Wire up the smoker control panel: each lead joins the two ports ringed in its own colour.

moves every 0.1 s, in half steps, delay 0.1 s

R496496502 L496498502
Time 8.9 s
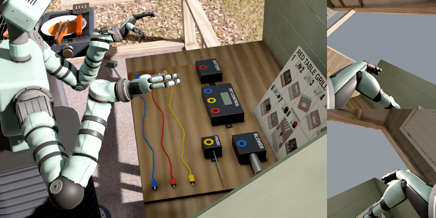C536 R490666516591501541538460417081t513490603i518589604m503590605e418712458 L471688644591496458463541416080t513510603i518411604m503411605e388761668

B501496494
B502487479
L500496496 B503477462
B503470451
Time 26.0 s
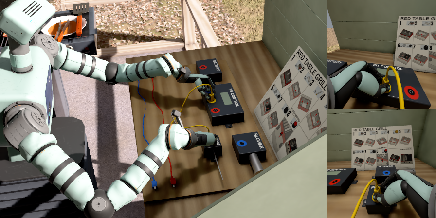C536 R518745539515569571597503477003t515529604i514551605m505538553e435737466 L525745599541570442420497440003t515471604i514449605m505462553e429742647

L503520497
hold
R502518508
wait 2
R501506506 L503508497
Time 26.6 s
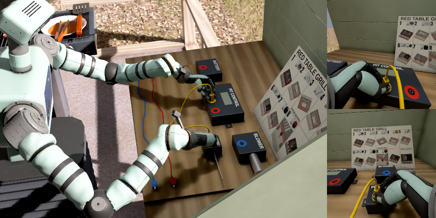C536 R518745538515569571597503477003t515529604i514551605m505538553e435737466 L525745599542570442420497440002t516471604i514449605m505462553e429742647

R501496506 L503498497
R501494506 L503494497
R499492506t503526488i505474487 L502494498t502474488i505525488
R499494506t501510497i501491497 Lt502490497i502509497
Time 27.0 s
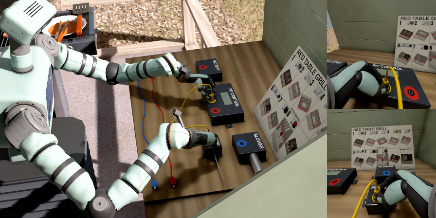C536 R518745539514569571597504477003t514529604i513550605m505538553e436736466 L526745599541570442420497440003t513471604i513450605m505462553e430741646

R499498504t501500500i500501500 L500498498500500500500t501500500i500499500
Rt501499500 Lt501501500i500499500
R498496502t502499500i501502500 L498498502t501501500i500498500
R493486489496500501500t501498500 L489488515t501502500i500498500
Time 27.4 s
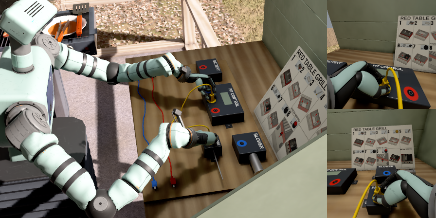C536 R518745539514569571597504477006t513526604i513553605m505538553e436736466 L526745599541571442420497440007t513474604i513447605m505462553e430741646

R488474476492498500500t501494500i500505500m500500501 L476476528502500502500t501506500i500495500m500500501
R486472472484496500500t499490500i499508500m500499505 L464470541511504504500t500509499i500493500m500503503
R484476475474496502500t499493500i499506500m500498506 L459474546522508507500t499507500m500502506e497482540
R483482477468494503500m500499506 L459480546529508512500m500501506e499476539
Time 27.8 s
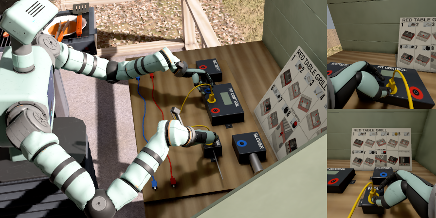C536 R516740534512576564598502478016t514519604i513559605m505537556e436730461 L520740606538575446419499441015t514481604i513442605m505464555e427740653

R481484480467494501500i500501500m500500505 L461484544532508513500m500500505
R481486478467494501500t499500500 L461488544532510513500t499500500m500499504
R477488479466492502500 L459490544532510513500
R475490479466492502500m500500501 L458492542532510513500
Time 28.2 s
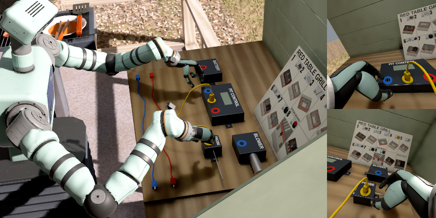C536 R512738528509589544599498483019t513517604i513561605m505536561e438721458 L512738616527589463415504447019t513483604i513440605m505464561e426736661

R475492479467494501500 L458494542534510513500m500500501
R475496481467494501500 L459496544534510513500
R473498481466494502500 L458496542532510513500
R472498484466494504500 L460498542532510513500
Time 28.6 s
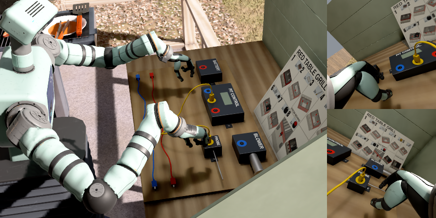C536 R507738522507598520599495489019t513517604i513561605m505536562e439715457 L502738627517597485411509456019t513483604i513440605m505463562e424732667

R474500483468494503500 L460500542532510513500
R472502484467494501500 L458502542532508513500
R472502484466494502500 L458502540532508513500
R472504484466494502500 L458502540532510513500
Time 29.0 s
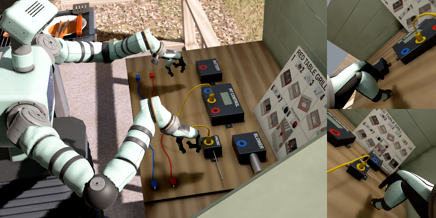C536 R501739518505600494600494495019t513517604i513561605m505536562e440711457 L493738637507599509407510464019t513483604i513440605m505463562e420729673

R472506486467494501500 L458504542532510513500
R472508486467494501500 L458506540532508513500
R470510486466494504500 L458508540532508513500
R472512486466494504500 L458510540532510513500
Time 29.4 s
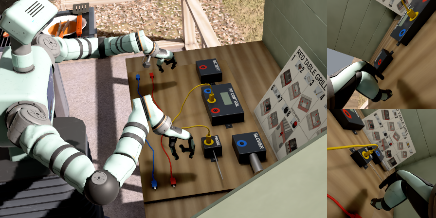C536 R495740513505595469600495501019t513517604i513561605m505536562e442708458 L484740647499595533404508474019t513483604i513440605m505463562e415726680

R472514486467494501500 L458510540532510513500
R475516487467494501500 L457514538532510513500
R477520487467494501500 L459516538531508511500
R481522490470496503500 L465522535529508510500
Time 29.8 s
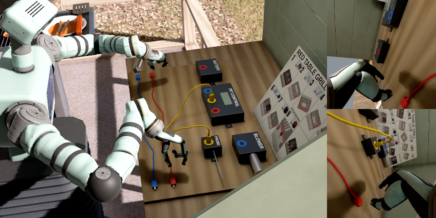C536 R490744510506586449600497506019t513517604i513561605m505536562e443708459 L476742655494585553402505482019t513483604i513440605m505463562e410725684

R486522493474496502500 L471524527527508510500
R491520496480496500500 L478528519518504508500
R493518497486498501500 L485528514511502504500
R494514499492498500500e506500509 L491518506
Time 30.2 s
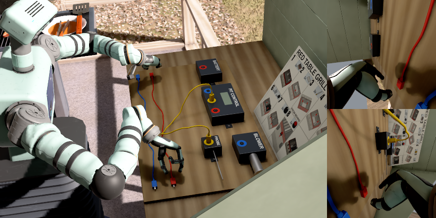C536 R487749508508573432599499511019t513517604i513561605m505536562e445710462 L469749663492572569401500488019t513483604i513440605m505463562e403726688

R496510499e505490505 L496510501
R498504498500500500500 L498504498
L498502498
R498498500
